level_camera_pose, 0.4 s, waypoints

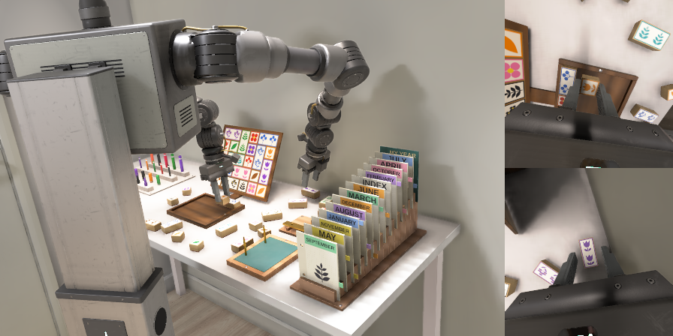R 141 590 1478, -15 91 38, 76 -14 63, 45. L -164 585 1401, 7 100 -7, -69 0 -72, 30. Base. Camera 1452, -4 33 94, 99 11 0
R535648620485591538576486563045 L459646600507600493431500428030 B500500500

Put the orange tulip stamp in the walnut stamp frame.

R535648619 L459648600507600493431500427022
